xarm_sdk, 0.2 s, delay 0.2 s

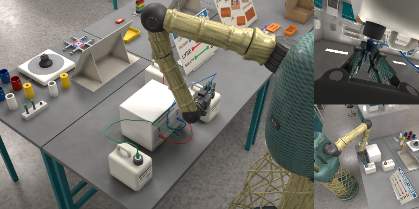R 228 -508 206, -68 -73 -5, 73 -68 0, 13. Base. Camera 849 807 1396, -19 -72 -67, -97 26 0
arm.set_servo_cartesian([228.0, -508.0, 206.2, -175.6, 87.1, 51.2])
arm.set_gripper_position(101)
base.move(0.0, 0.0, 0.0)

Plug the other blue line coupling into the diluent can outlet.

arm.set_servo_cartesian([228.2, -508.4, 201.7, -175.6, 87.0, 51.1])
arm.set_gripper_position(56)
base.move(-0.1, 0.0, 0.0)
